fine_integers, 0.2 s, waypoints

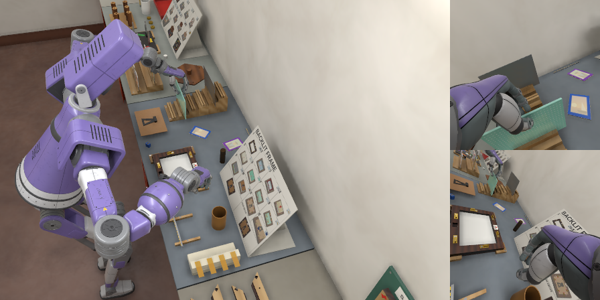R 402 -251 183, 6 6 -100, 70 71 9, 16, tips 15 32 125, 21 62 126, 4 62 125, -13 63 121. L 495 364 138, 11 -26 -96, -99 0 -11, 12, tips 15 -33 124, 21 -61 125, 4 -60 125, -12 -60 122. Base. Camera 150 -1142 1388, 25 63 -73, 95 -32 4
40195,-25095,18254,11842,28673,1215,1567,1469,3165,12463,2092,6244,12569,449,6219,12521,-1294,6329,12124,49451,36387,13810,21099,-21469,3969,1219,1525,-3327,12412,2095,-6097,12508,420,-5995,12532,-1232,-6049,12156,0,0,0

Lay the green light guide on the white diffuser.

40177,-25064,18228,11827,28695,1255,1574,1465,3165,12466,2073,6184,12472,450,6221,12518,-1294,6248,12125,49446,36409,13709,21085,-21437,3956,547,1525,-3627,12412,2095,-5782,12507,420,-5495,12532,-1232,-5549,12156,-22,17,5
